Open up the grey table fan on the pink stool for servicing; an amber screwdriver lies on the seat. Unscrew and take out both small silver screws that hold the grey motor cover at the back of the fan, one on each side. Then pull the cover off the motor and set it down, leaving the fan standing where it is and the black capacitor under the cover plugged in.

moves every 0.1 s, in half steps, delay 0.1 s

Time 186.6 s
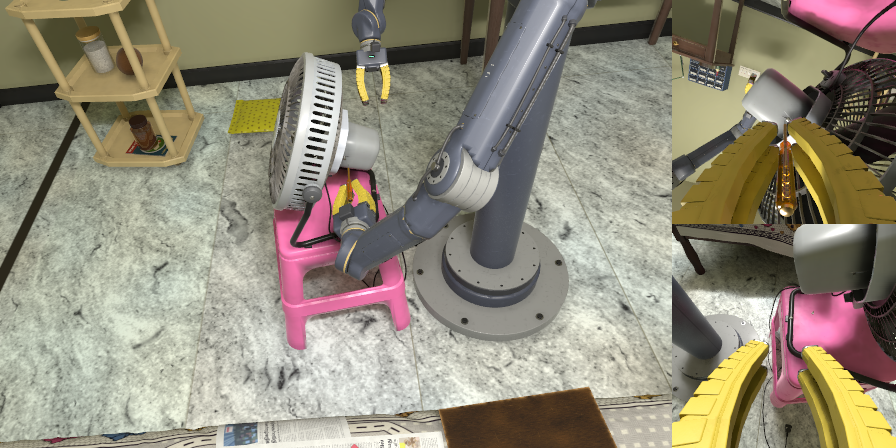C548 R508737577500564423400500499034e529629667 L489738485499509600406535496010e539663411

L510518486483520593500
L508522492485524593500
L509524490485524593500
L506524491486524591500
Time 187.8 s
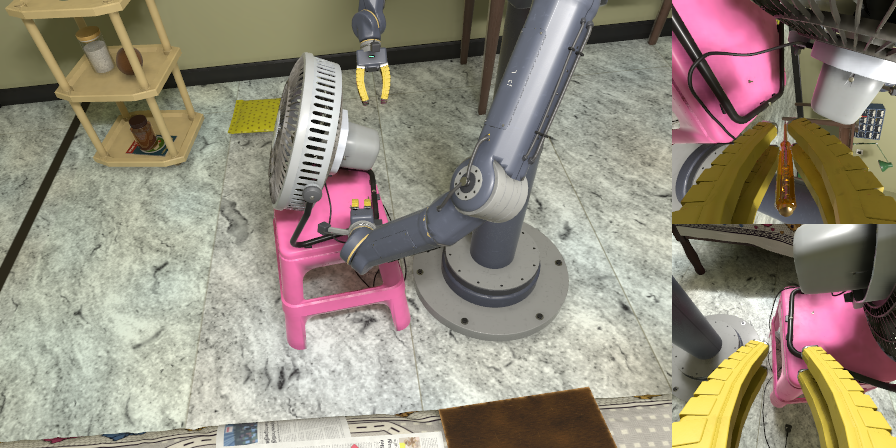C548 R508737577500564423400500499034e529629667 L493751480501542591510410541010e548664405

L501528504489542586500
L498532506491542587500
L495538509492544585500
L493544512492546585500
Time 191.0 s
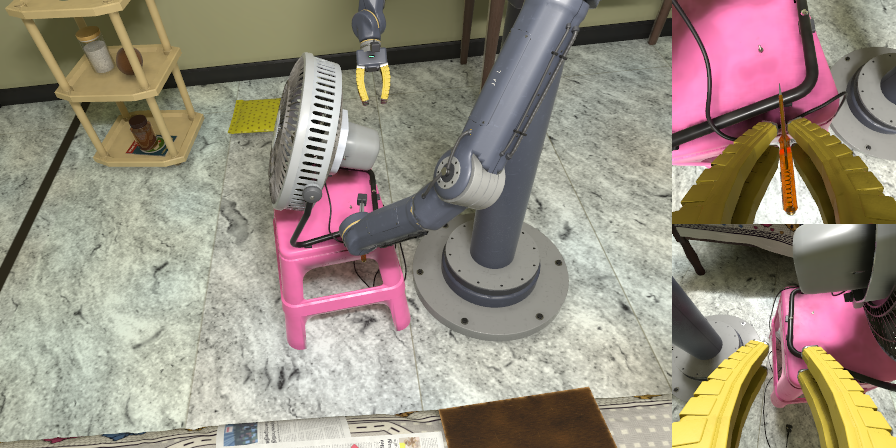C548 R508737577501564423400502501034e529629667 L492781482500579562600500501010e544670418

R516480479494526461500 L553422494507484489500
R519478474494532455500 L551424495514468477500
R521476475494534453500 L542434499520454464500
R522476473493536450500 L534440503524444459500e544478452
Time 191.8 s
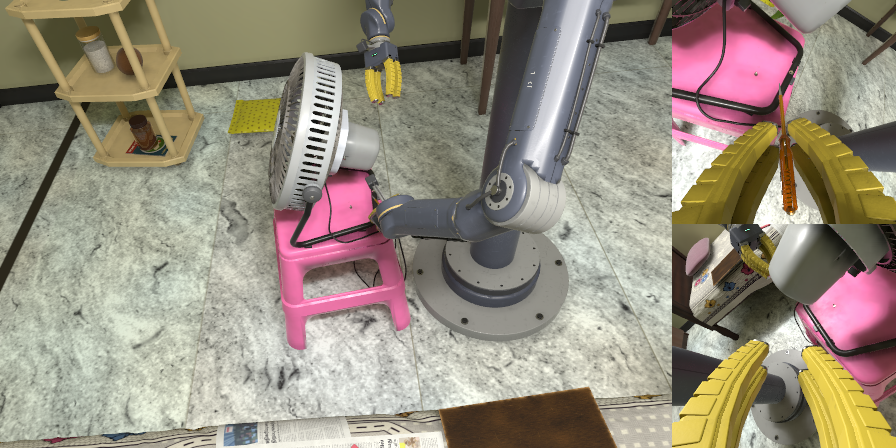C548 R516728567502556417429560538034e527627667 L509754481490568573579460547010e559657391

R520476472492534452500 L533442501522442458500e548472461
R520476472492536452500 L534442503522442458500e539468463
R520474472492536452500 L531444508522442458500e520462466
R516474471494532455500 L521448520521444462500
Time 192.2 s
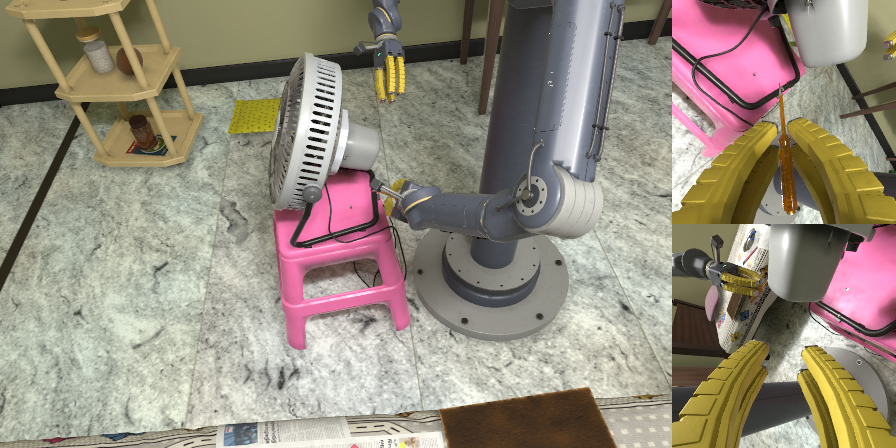C548 R520723561500551414466581548034e529628668 L516742481478561576539434564010e568651382

R512474472492530459500 L510452534520450466500e443462489
R509472467493530457500 L501454544520450464500e441476503
R507464458493532455500 L499456551521446460500e464498511
R501458449492534452500 L499454558521442460500
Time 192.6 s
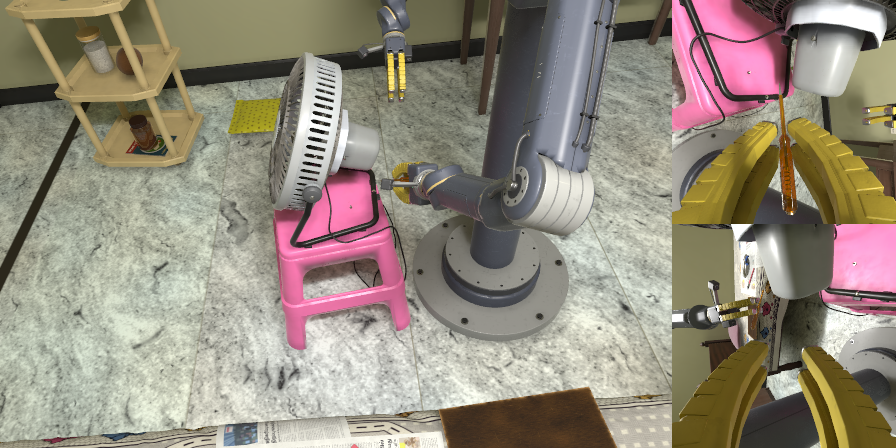C548 R523718555496548412504588548034e533630669 L519732487465557574495420560010e560643380

R501458449493536450500 L498452560522442458500
R502456447493536450500 L499452558522442458500
R502456447493536450500 L497450559522442458500
R501456451494534455500 L500450560520440458500
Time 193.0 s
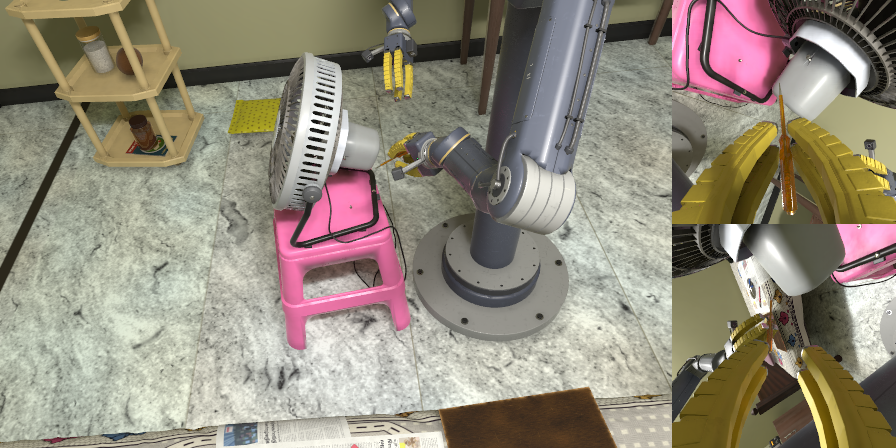C548 R523709544490546412546581537034e543639670 L518722499453559566450421536010e557648384

R500460454493532457500 L500450560520440458500
R498466460493530463500 L501456552518448463500e510562556
R499472467494526467500 L499466541516458471500e507552550
R498480477497516479500 L498478524509474482500
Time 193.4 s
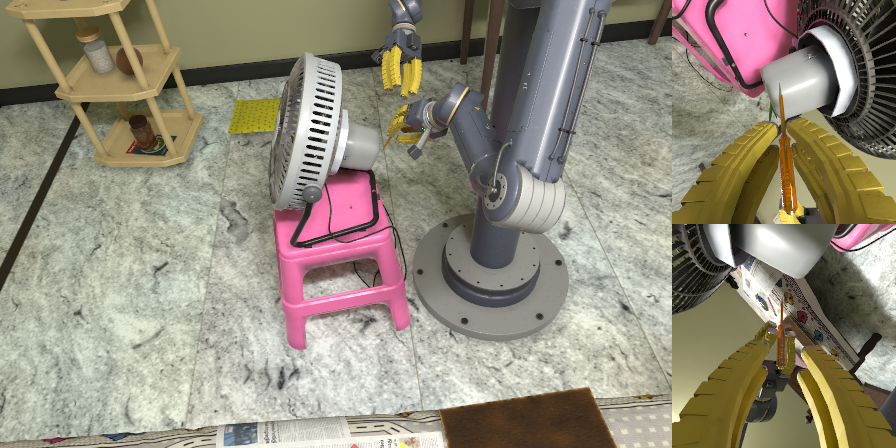C548 R523701534485546413575563520034e558654666 L519712511447566554422438499010e558660394

R499490489498508491500 L499490512504488493500
hold
L500502500
hold
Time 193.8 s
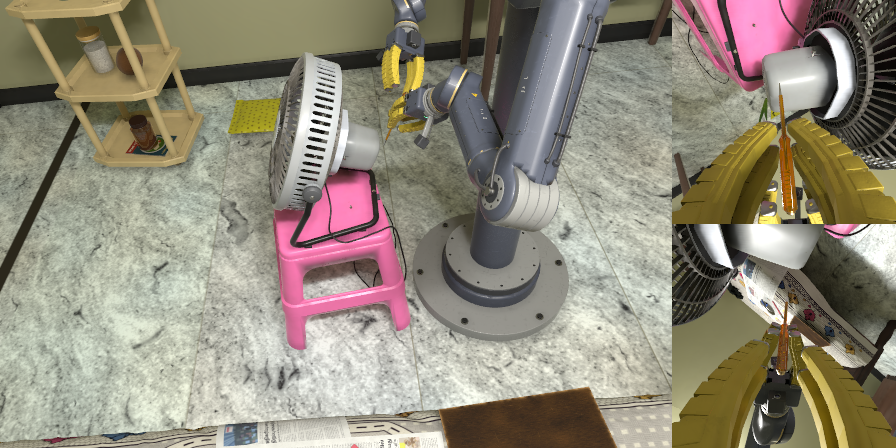C548 R523698532483547413582555514034e562658663 L519709514446568550418445487010e559664399

hold
R500504494
R498508485
R496514476
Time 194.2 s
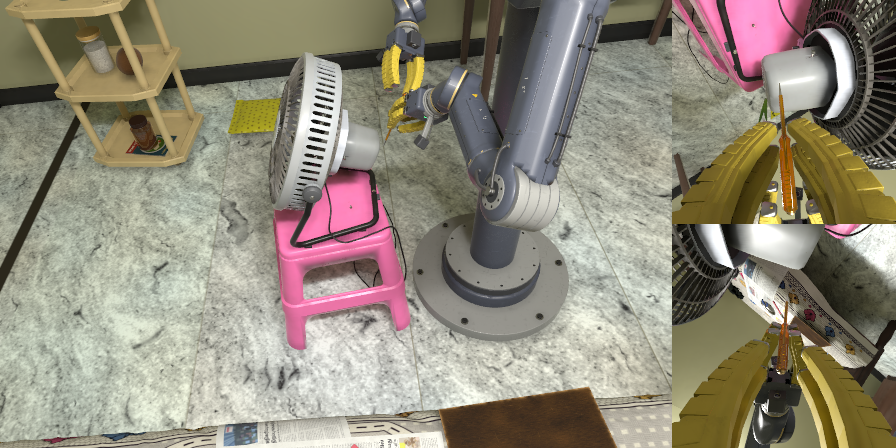C548 R523698531483547413582556513034e562659663 L518710514446568550418445487010e559664399

R494516469498498499500
R493518465
R492518467
R495514474
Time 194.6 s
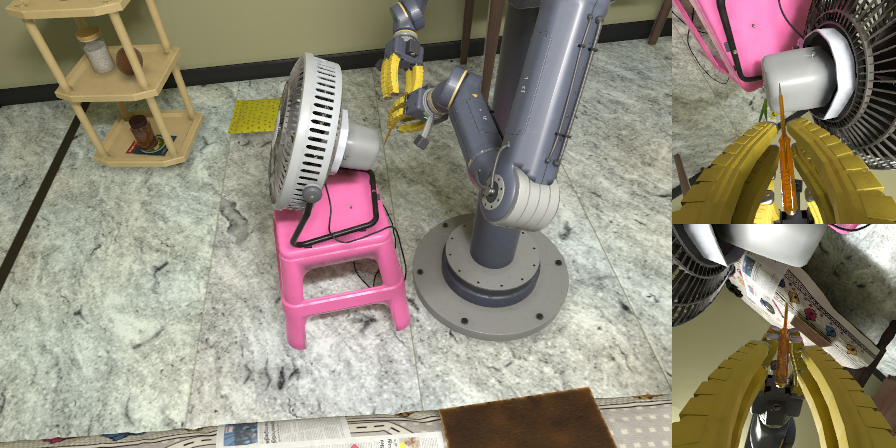C548 R522702525484546413582556514034e560663658 L518710514446568550418445487010e559664399

R494510482
R496506491
hold
hold
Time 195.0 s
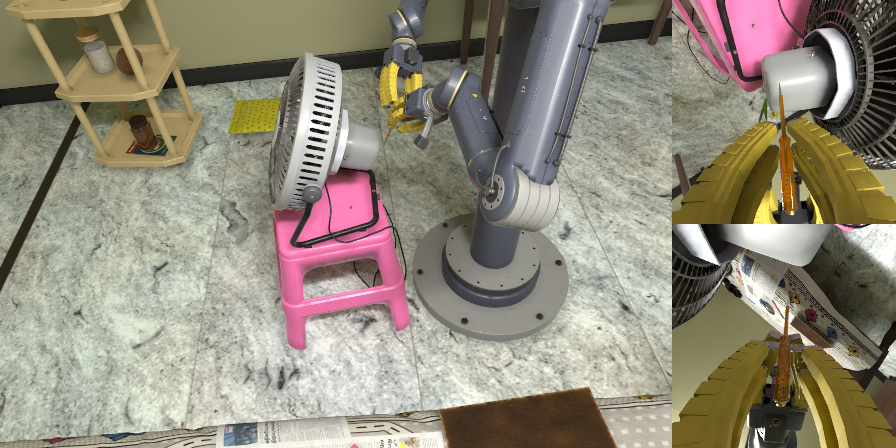C548 R521704521484546413582556514034e559666654 L518710514446568551418445487010e559664399

R502500501500500500465
hold
R500500500
hold
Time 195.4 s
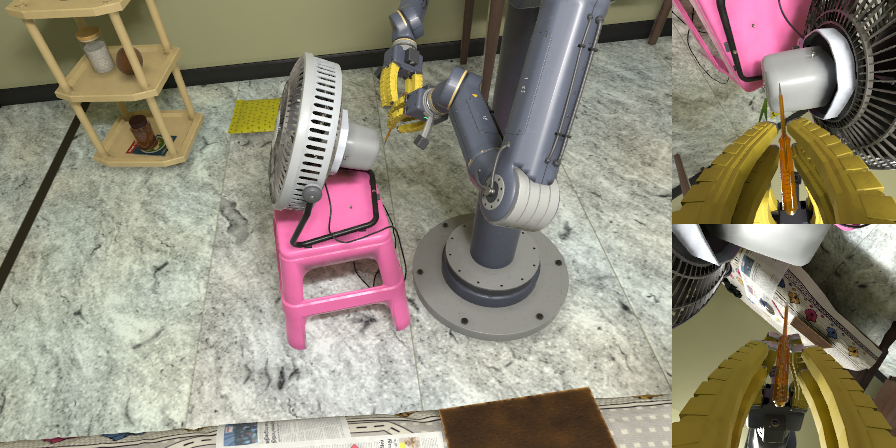C548 R521704521484546413582556514032e559666654 L518710514446568551418444487010e559664398

hold
hold
hold
hold
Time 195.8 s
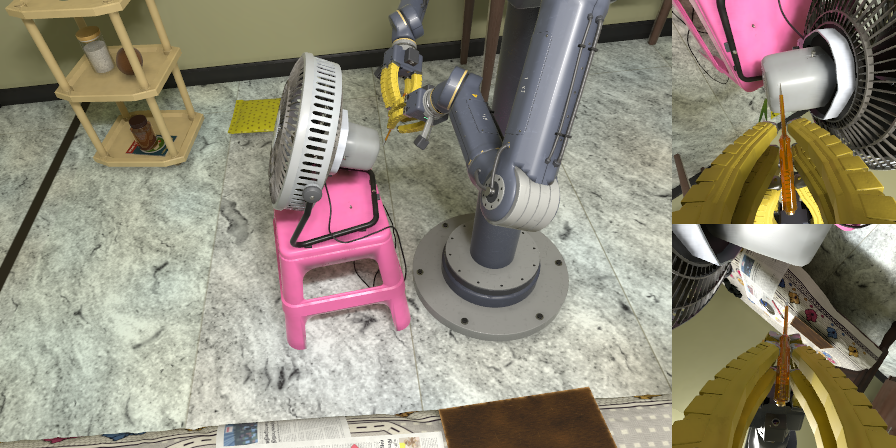C548 R521704521484546413582556514011e559666654 L518710514446567551418444487010e559664398

hold
hold
L501498502500500500524
hold
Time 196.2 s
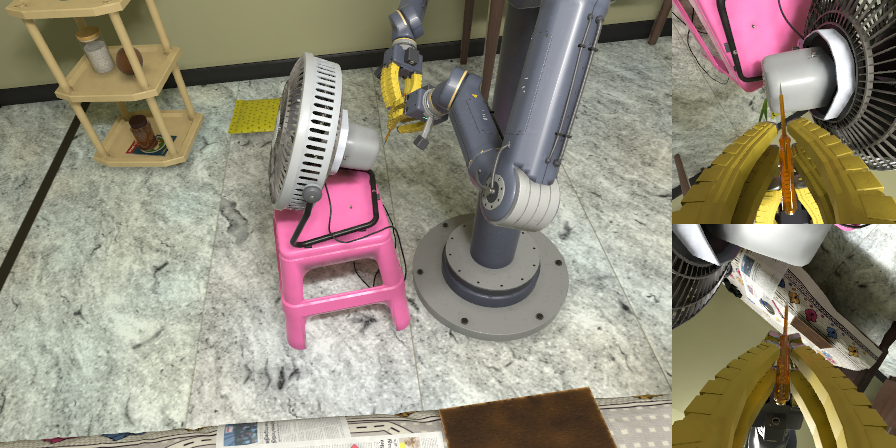C548 R521704521484546413582556514010e559666654 L518710514446568550418444487010e559664398

hold
L500500500
hold
hold
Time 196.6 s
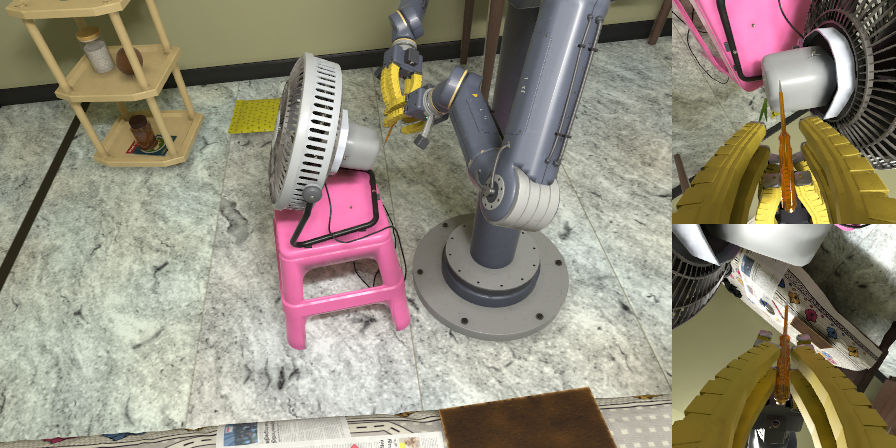C548 R521704521484546413582556514009e559666654 L519709514446567551418444487035e559664399

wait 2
L509486484
L515472467501498498500
L520464447506498493500
R501500502 L518470441512498487495
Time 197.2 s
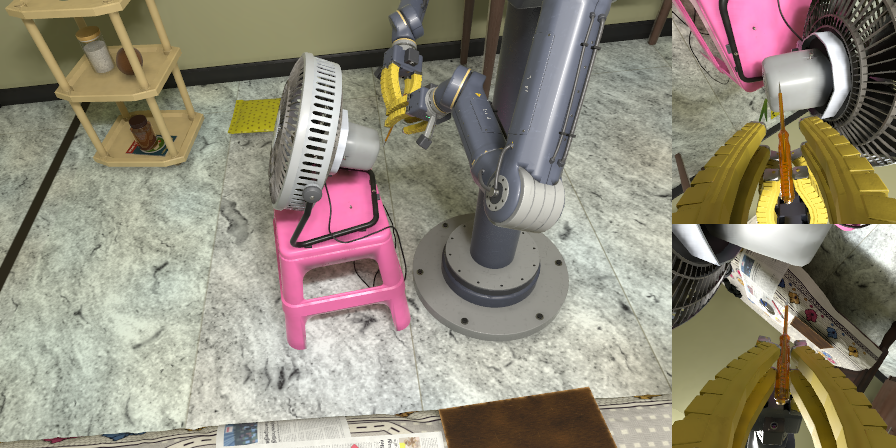C548 R521704521484546413582556514009e559666654 L520707511446568550418445486035e561662395

R509500521 L503498443522496471500
R519500546 L485528455533494455491
R528500580 L472546459539494446500
R537500595 L471546461541494447489
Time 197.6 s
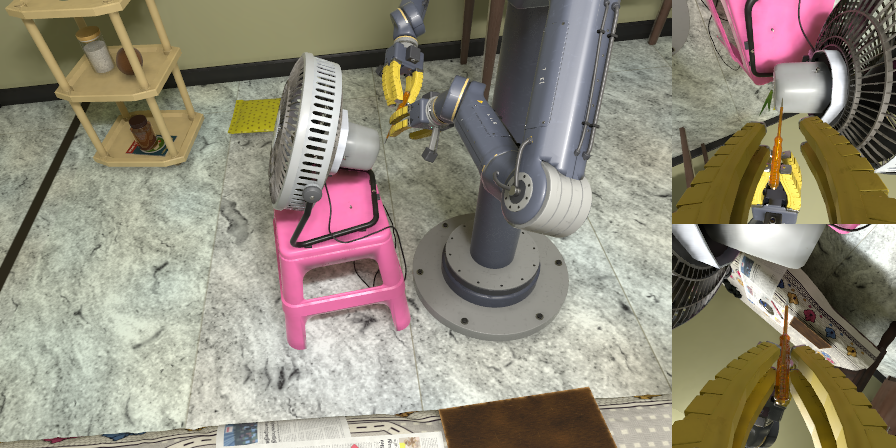C548 R523704526483546413582556514009e561663658 L521706500458569559409464477033e562648382

R531508585498494506500 L474538466535494455500
R519516559501488513500 L478530473528494464500
R511522544502486517500 L485526479523496469500
R508522539501486519500 L484524481522496473495
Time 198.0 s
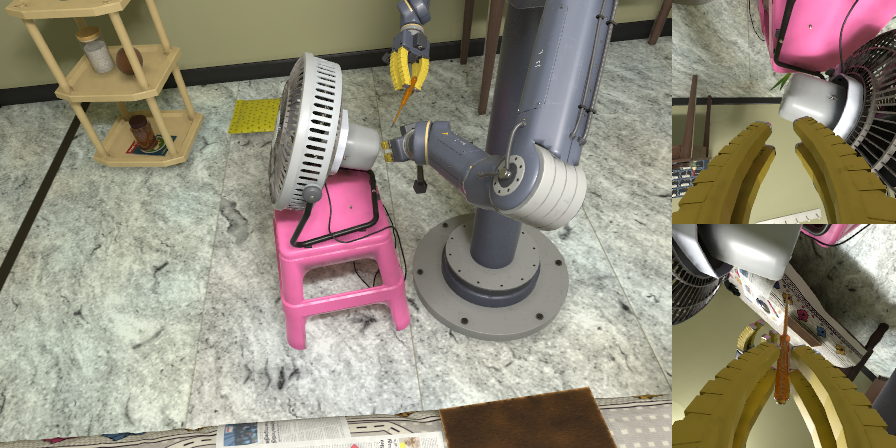C548 R529706542484545412579559516009e562649671 L516714493476563574405501469023e554636377

R505528535503484521500 L482522483519496474500
R501532527503482526500 L482524483519496474500
R500534525505480528500 L484522481519498474500
R501536527504478530500 L485522486520498472500e425476542
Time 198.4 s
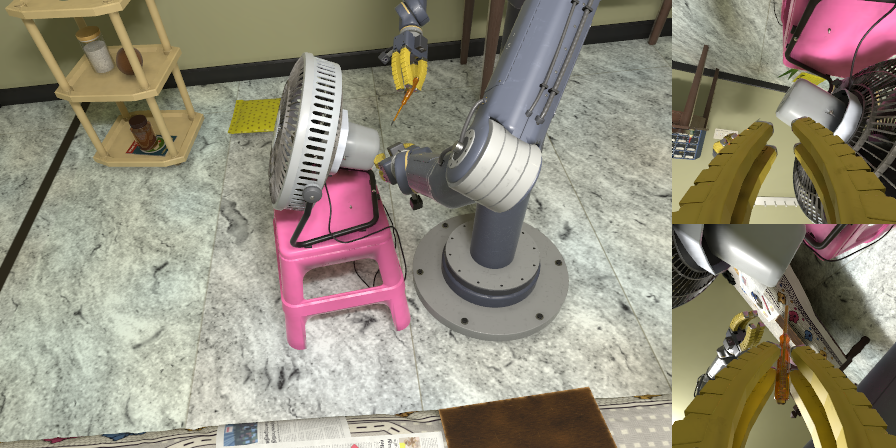C548 R530711549487544411566571525009e553640674 L513719489485555582409524467019e537626381

R501548535506470541500 L476528498526496464500e436506553
R502564546505460551500 L464536511535494454500e445538566
R502572552507456558500 L455538521539494446500e462566573
R502572552507456560500 L454536525539494446500e487588571
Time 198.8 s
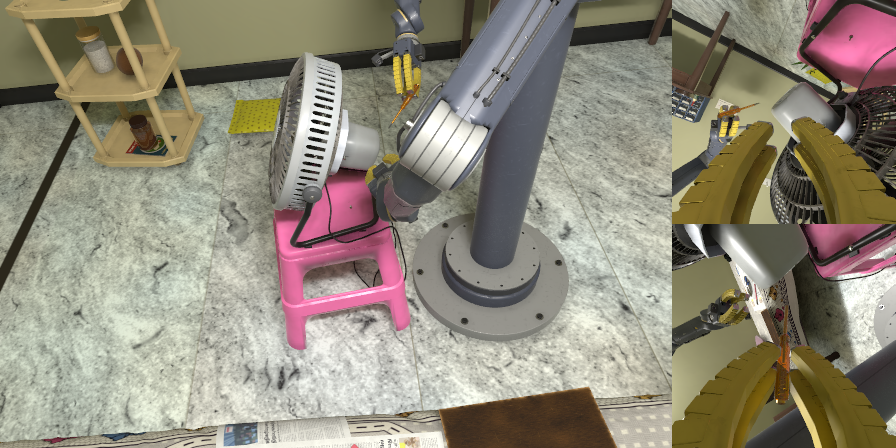C548 R530721557493544410536585539009e541635672 L507725488494540591419552472019e523627391

R500572548507458560500 L453536527541492447500e505602576
R493570540507458560500 L453536529539492446500e507604589
R482564520509458560500 L451534537535492454500e502596602
R471556500509458560500 L448526546529492462500
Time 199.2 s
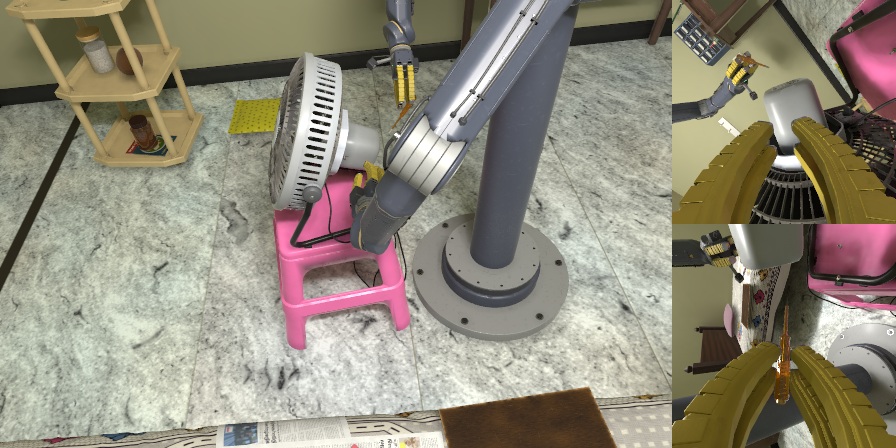C548 R530736566501546411485588545009e538638668 L498732493501514599447584489019e521646408

R462552486509458560500 L455514552516492477500
R460550485507458560500 L466504549
R462550486507458560500 L480500530502496501500
R460550485507458560500 L491500512
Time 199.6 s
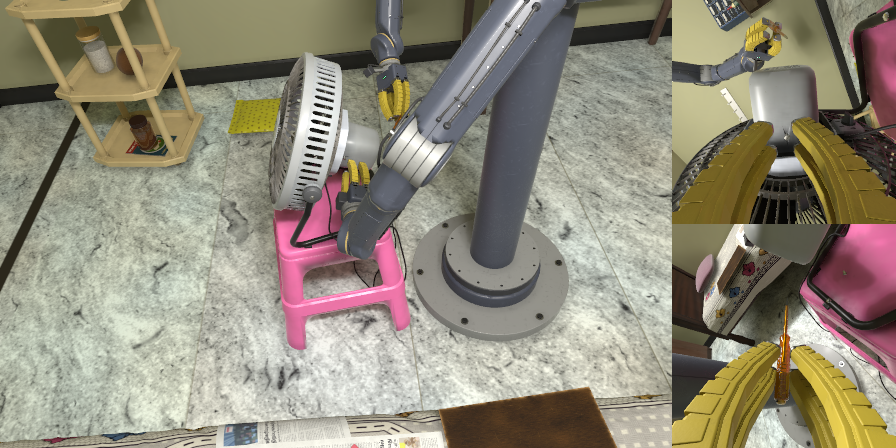C548 R523747565506552415437569537009e533644660 L489736503499500600463593500019e520657425

R461550483509458560500
R460550485509458560500
R460552485507458560500
R457550482505462557500
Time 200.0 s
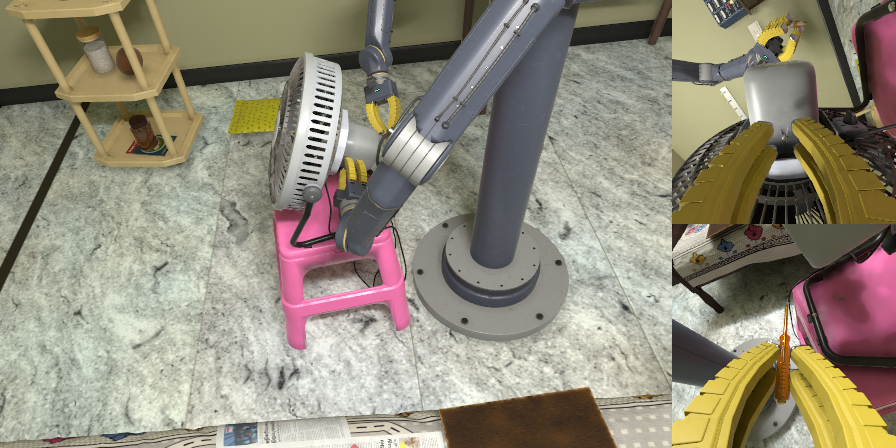C548 R515758562508559420407533515009e530650652 L488736505499500600463593500019e520658426

R447548465505472543500
R437544450503482526500
R424540434503492513500
R424540430e463532393
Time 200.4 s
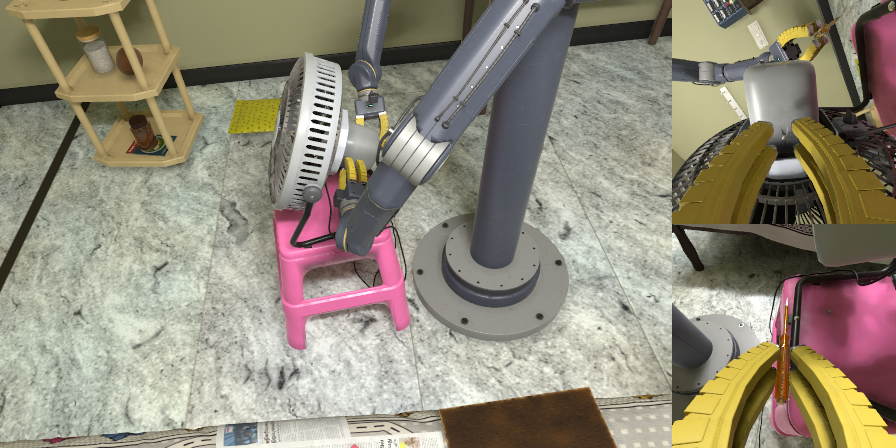C548 R504767555506563423400502494009e528658640 L488736505498500600463593500019e520658426

R435542433
R452546446
R478548467
R495546480
